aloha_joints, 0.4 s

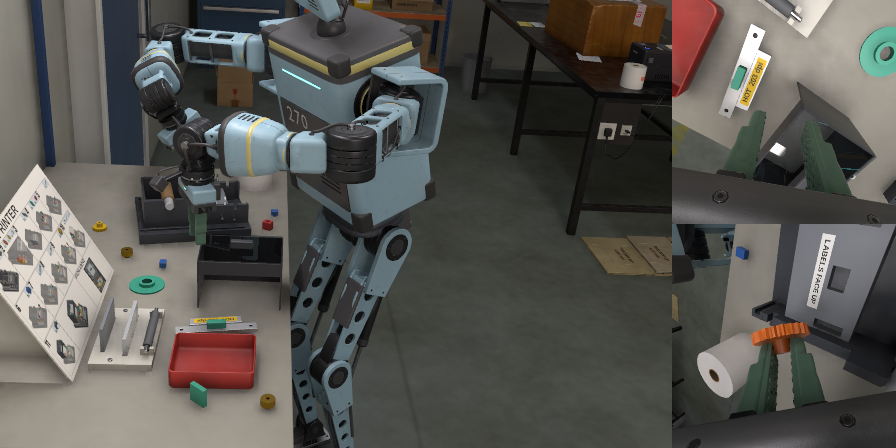R joints 103 55 -100 121 114 -91 -30, 278 -232 167, -54 5 -84, 84 10 -53, 13. L joints 109 41 -96 96 93 -86 46, 498 217 195, -1 0 -100, -15 -99 0, 32. Torso joints 488. Base. Camera 1130 1573 959, -53 -73 -44, -83 56 7
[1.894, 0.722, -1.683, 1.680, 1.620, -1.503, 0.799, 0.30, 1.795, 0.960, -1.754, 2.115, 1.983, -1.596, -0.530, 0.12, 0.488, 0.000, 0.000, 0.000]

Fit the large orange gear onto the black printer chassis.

[1.895, 0.722, -1.682, 1.681, 1.621, -1.504, 0.800, 0.30, 1.776, 0.751, -1.703, 2.080, 1.901, -1.643, -0.956, 0.00, 0.487, 0.000, 0.000, 0.000]
